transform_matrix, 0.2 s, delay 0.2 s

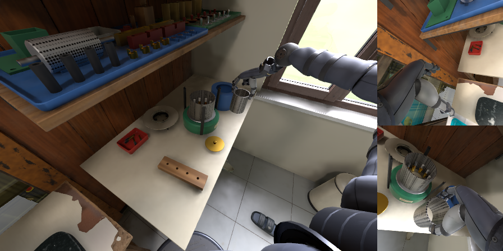R 624 -402 229, 0 0 -100, 87 49 0, 68, tips 15 6 124, 24 90 125, 6 89 125, -10 41 57, -21 41 52. L 300 399 432, 0 0 -100, -100 0 0, 96, tips 15 12 123, 21 -106 124, 4 -106 125, -13 -107 122, -28 -104 102. Base. Head -13 46. Camera 129 -19 592, 68 -16 -72, -23 -97 0
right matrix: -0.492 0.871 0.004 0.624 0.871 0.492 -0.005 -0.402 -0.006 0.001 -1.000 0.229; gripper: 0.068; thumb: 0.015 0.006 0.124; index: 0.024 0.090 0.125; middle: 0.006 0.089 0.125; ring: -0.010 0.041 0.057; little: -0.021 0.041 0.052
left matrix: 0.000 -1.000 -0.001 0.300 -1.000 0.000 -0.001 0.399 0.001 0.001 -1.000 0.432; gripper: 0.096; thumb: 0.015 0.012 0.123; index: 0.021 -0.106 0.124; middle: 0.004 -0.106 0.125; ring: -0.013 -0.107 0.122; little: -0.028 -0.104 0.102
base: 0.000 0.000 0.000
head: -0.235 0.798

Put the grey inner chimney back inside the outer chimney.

right matrix: -0.493 0.870 -0.002 0.581 0.870 0.493 -0.002 -0.367 -0.001 -0.003 -1.000 0.288; gripper: 0.053; thumb: 0.015 0.024 0.123; index: 0.023 0.079 0.125; middle: 0.006 0.079 0.124; ring: -0.010 0.042 0.056
left matrix: 0.000 -1.000 0.000 0.300 -1.000 0.000 0.000 0.399 0.000 0.000 -1.000 0.432
head: -0.233 0.798
